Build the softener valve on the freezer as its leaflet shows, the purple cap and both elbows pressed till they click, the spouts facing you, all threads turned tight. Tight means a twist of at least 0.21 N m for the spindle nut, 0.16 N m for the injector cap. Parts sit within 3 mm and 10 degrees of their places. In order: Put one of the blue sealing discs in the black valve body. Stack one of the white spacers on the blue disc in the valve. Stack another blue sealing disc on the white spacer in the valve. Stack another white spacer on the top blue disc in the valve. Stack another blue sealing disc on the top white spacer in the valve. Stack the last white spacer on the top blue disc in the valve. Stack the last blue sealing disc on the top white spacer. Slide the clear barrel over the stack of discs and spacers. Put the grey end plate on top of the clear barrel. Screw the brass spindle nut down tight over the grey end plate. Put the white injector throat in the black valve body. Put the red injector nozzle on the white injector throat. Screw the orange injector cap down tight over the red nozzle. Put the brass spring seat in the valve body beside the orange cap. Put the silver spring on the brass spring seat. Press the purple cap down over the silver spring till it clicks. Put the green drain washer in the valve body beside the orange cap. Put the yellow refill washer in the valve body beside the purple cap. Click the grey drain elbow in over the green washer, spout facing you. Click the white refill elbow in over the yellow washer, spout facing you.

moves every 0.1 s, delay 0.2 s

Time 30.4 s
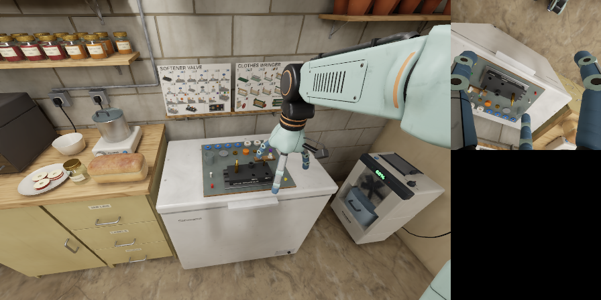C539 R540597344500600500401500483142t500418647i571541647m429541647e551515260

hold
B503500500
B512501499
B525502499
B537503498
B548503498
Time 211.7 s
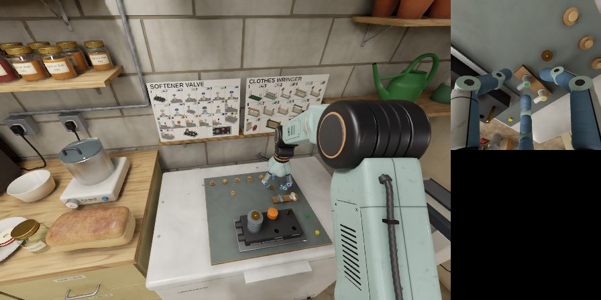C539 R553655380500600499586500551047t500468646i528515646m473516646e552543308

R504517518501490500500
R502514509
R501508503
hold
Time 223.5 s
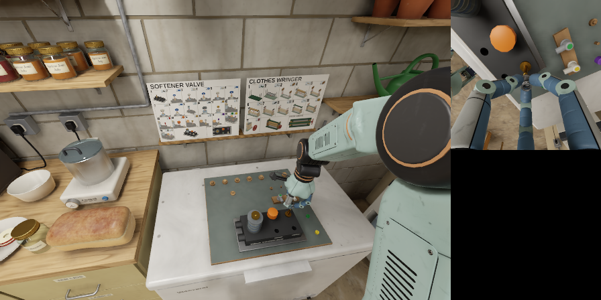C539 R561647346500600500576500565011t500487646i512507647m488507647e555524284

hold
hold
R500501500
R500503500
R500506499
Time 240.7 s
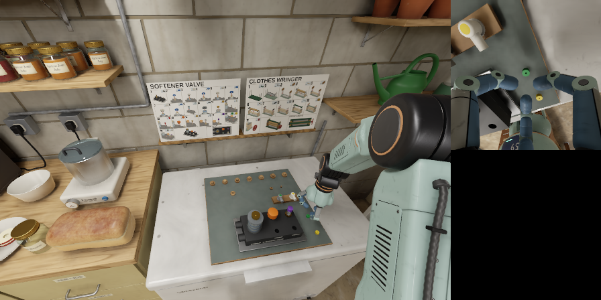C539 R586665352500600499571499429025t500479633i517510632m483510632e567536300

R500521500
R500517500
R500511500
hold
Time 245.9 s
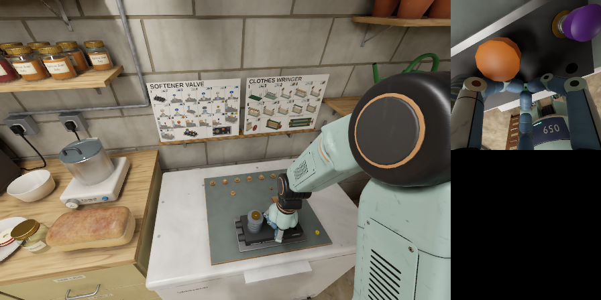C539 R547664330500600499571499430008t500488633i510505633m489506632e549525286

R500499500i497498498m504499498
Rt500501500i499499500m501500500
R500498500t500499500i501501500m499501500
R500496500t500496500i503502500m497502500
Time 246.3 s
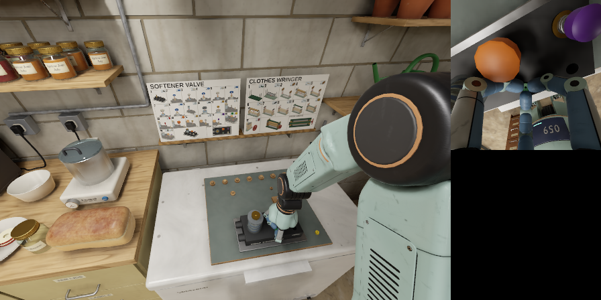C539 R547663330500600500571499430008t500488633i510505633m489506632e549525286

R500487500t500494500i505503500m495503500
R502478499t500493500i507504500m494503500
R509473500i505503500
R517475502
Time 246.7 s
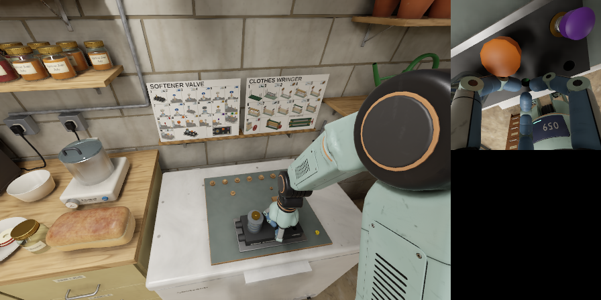C539 R548658330500600500571500430019t500482633i515508633m485509632e550523281

R530483503
R541494504m499501500
R546503505
R548509505
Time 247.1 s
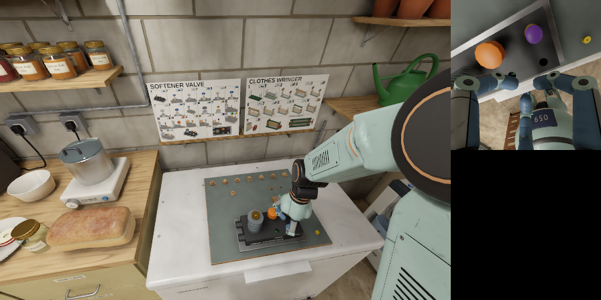C539 R559651331500600500571500430024t500480633i518510633m483510632e554520277

R546514504
R545517504
R540520503
R533521503
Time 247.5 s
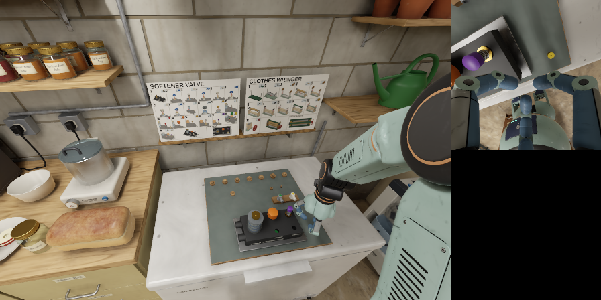C539 R580656334499600499571500429025t500480633i518510633m482510632e562524284

R520519502
R508515501
R501508500
hold
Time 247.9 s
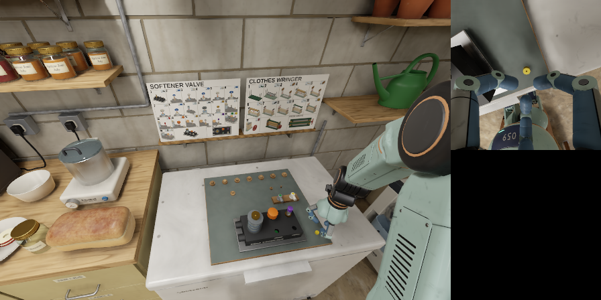C539 R589664335500600499571500430025t500480633i518510633m482510632e568529291

hold
hold
R500506500
R500513500
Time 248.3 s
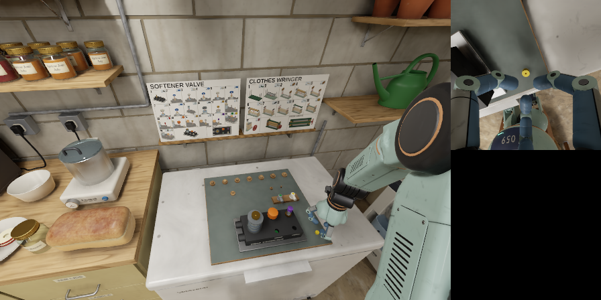C539 R589665335500600500571500430025t500480633i518510633m482510632e568530291

R500519500
R500521500
R500516500
R500510500
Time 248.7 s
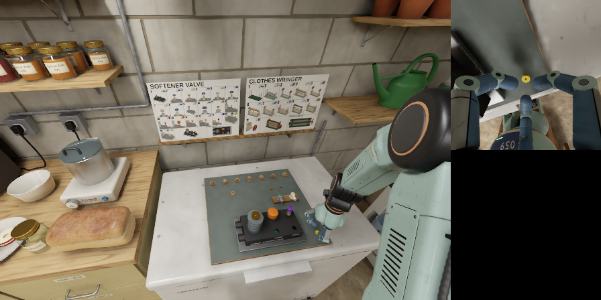C539 R589672335500600499571499429025t500480633i518510633m482510632e570534296

R500505499
hold
R500500500
hold
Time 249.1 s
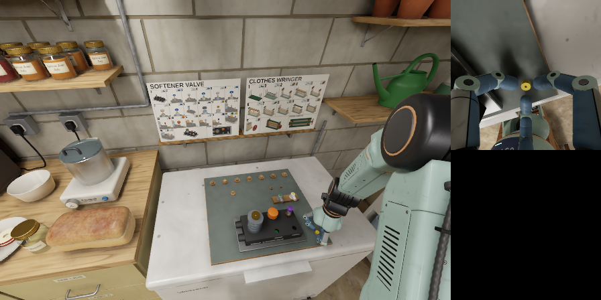C539 R589675334500600499571500430025t500480633i518510633m482510632e571535298

Rt500505500i495498500m504498500
hold
Rt500505500i495498500m504497500
Rt500504500i495497500m504497500
Rt500504500i496497500m504497500
Rt500504500i495497500m504498500
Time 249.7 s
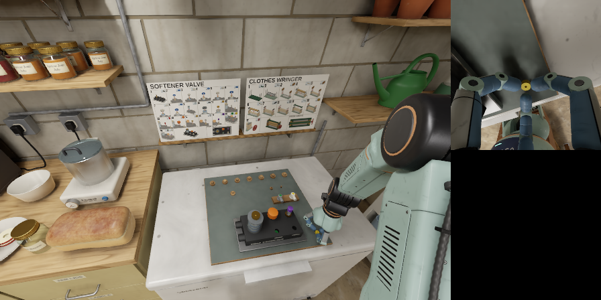C539 R589675334500600500571500430015t500485633i513508633m486508632e571535298

Rt500504500i495497500m504498500
Rt500500499i499499499m501500499
Rt500502498i496498496m504498497
hold
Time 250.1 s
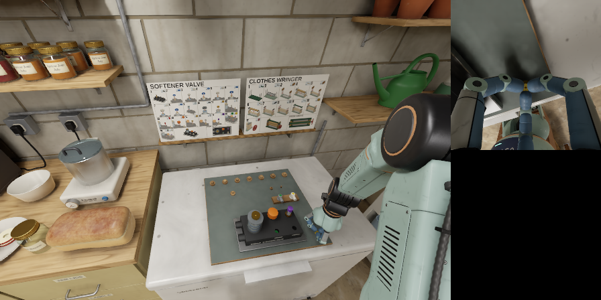C539 R589675335500600500571500430008t500488633i509506634m489506634e571535298

hold
R500499500
R500498500
R500497500
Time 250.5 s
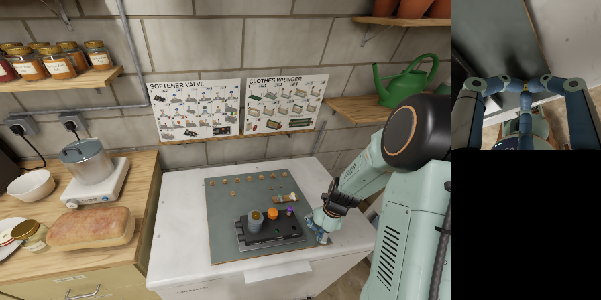C539 R589675334500600500571500430008t500488633i509505633m489506633e571535298

R500494500
R499485500
R497474500
R488466499
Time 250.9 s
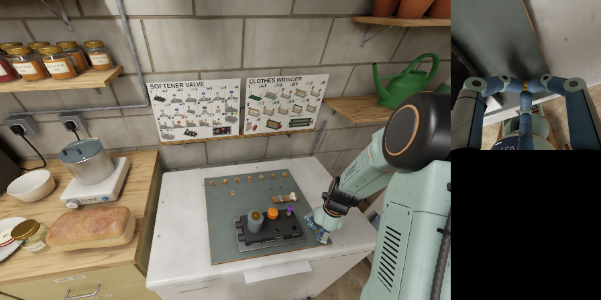C539 R589672334500600500571500429008t500488633i509505633m489506633e570533295

R476462499
R465465499
R460474498
R461487498
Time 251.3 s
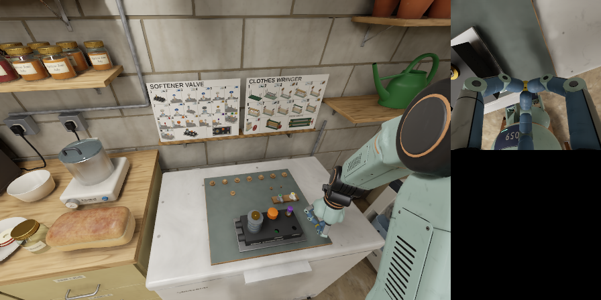C539 R582658334501600500571500430008t500488633i509505633m489506633e562524284

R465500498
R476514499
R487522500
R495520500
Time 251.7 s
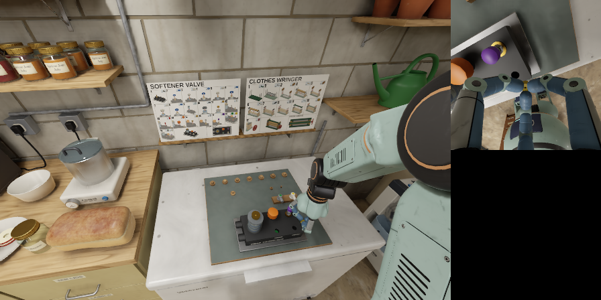C539 R566654333501600500571499430008t500488633i509505633m489506633e556523281

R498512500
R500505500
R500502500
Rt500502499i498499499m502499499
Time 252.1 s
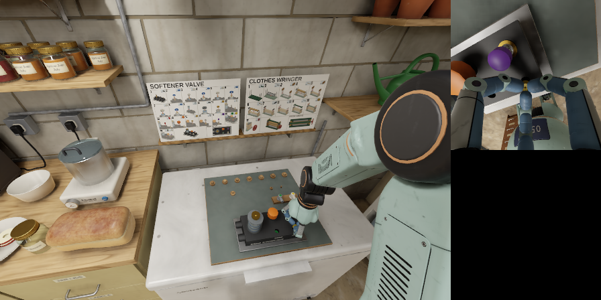C539 R564661333500600499571499430004t500489632i507505631m491505632e556525286

Rt500503501i498499502m502499502
Rt500493501i508505502m493504502
R500499500t500490501i510506501m491505501
hold
R500498500
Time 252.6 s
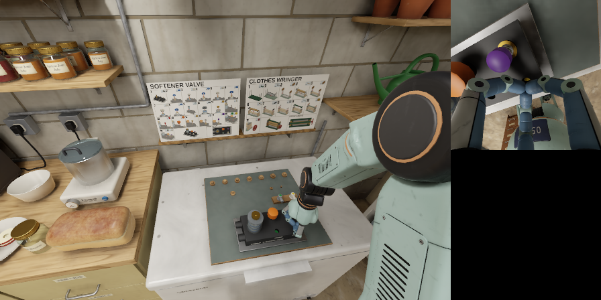C539 R564661333500600500571499430008t500487632i509506632m489506633e556525286

R500496500
R500488500500501500500
R500481500500503500500
R500478503500508500500
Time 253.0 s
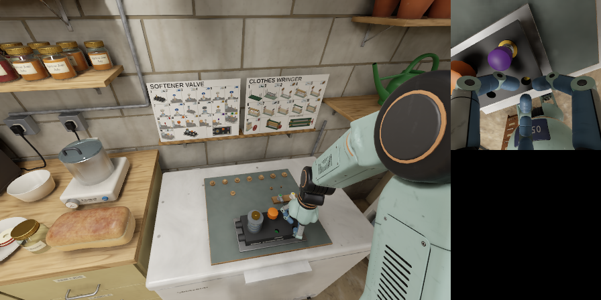C539 R564660333500600500571499429022t500481633i516510632m483509633e556524284

R500480505500513500500
R499482508500516500500
R499484510500517500500
R499485512500516500500
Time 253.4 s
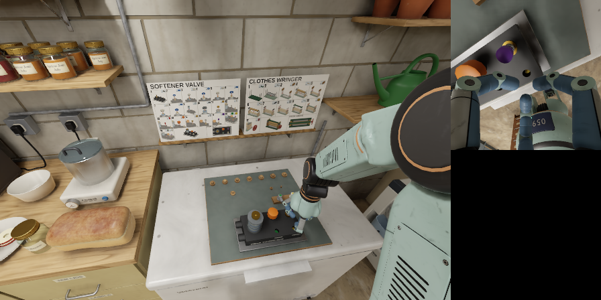C539 R564651334500600500560500420022t500481633i516510632m483509633e555521278

R499487513500515500500
R499491512499513500500
R499497510499509500500
hold
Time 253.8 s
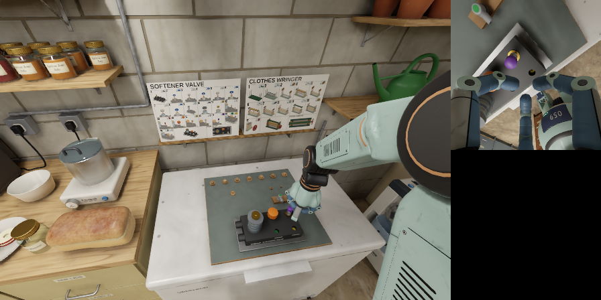C539 R563644340500600500539500408022t500481633i516510632m483509633e555521278

R500500502
hold
hold
Rt500497502i502501502m498501502
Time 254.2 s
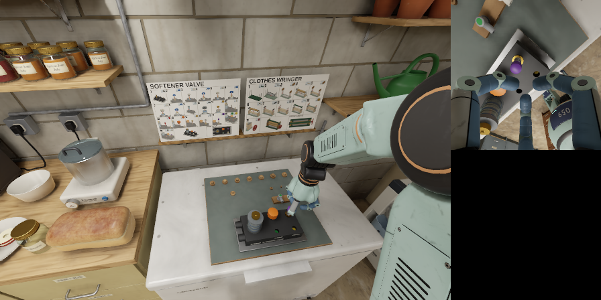C539 R563644342500600499534499406022t500481633i516510632m483509633e555522279

Rt500484511i514508511m487508511
Rt500464516i534519517m467519517
Rt500450512i547527512m454527512
Rt500459503i540523502m460524502
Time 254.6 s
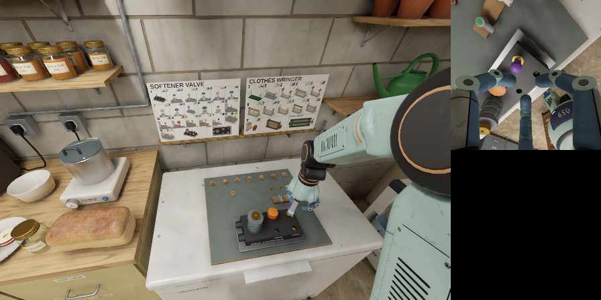C539 R563644342500600499534499406055t500464644i531518644m469517644e555522279

Rt500472497
hold
hold
hold
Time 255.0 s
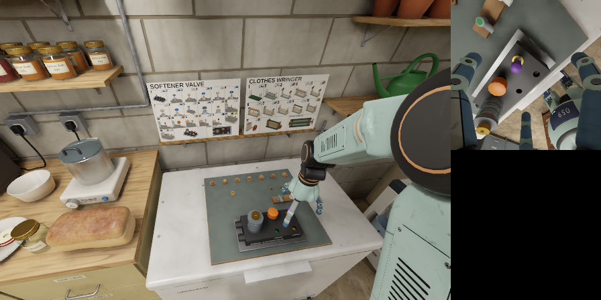C539 R563644342500600499534499406142t500419647i569540647m431541647e555522279

R500500501t500513500i489494500m510494500
R500500503
R500501504500501500500t500511500i490494500m509494500
R499502505t500507500i491494500m509494500
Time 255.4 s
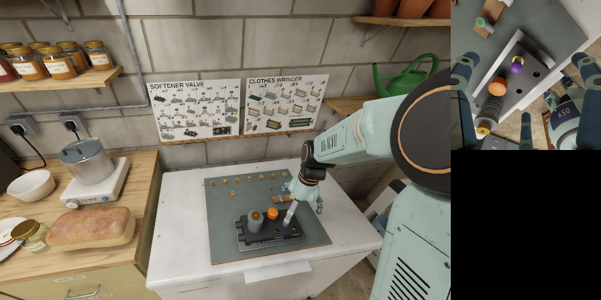C539 R563644342500600499534499406127t500429647i561536647m438536647e555522280

R499501506t500505500i490494500m509494500
R499501507500501500500t500505500i490494500m509495500
R500501509t500506500i490494500m509495500
R500502510501501500500t500507500i490494500m509495500
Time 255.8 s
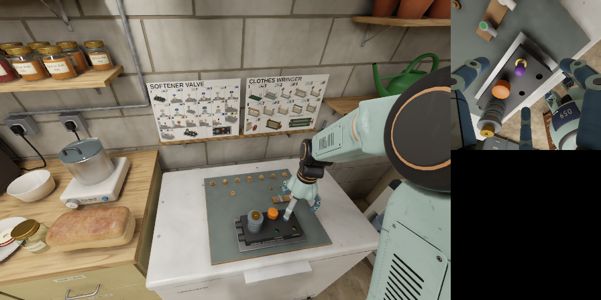C539 R563645345500600499533499406105t500436647i550529647m448530647e555523282

R499502510501502500500t500508500i490494500m510494500
R499502511500502500500t500508500i490494500m510494500
R499503512500502500500t500509500i489494500m510494500
R498503513500502500500t500509500i489494500m511494500
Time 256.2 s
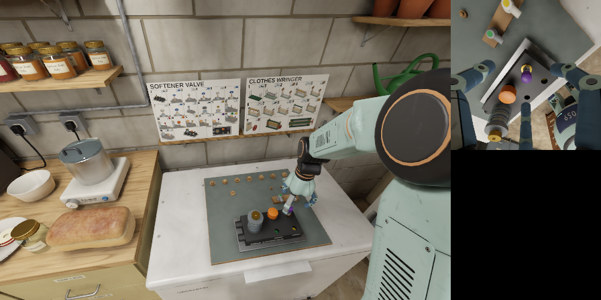C539 R562645349500600499531499405081t500446647i538522647m460523647e555525285

R498503513500502500500t500510500i489494500m511494500
R499503513500502500500t500512500i489494500m511494500
R499503513500502501500t500512500i490494500m511493500
R499503513500502500500t500513499i495497499m505497499
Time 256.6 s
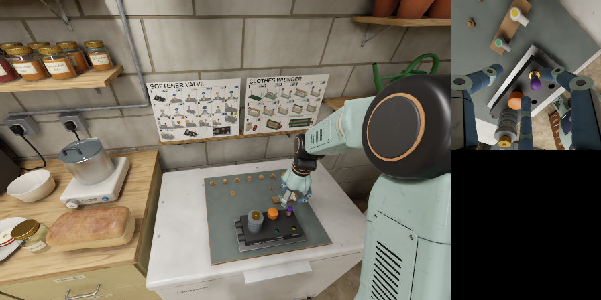C539 R562647355500600499528499404053t500458647i526515647m472516647e555527290

R499504514501502500500t500513499i497498499m506497499
R499504513501502500500t500505499i498499499m503499499
R499504513500502500500t500502499i493496498m507496498
R499504513500502500500t500504500i499500500m501499500
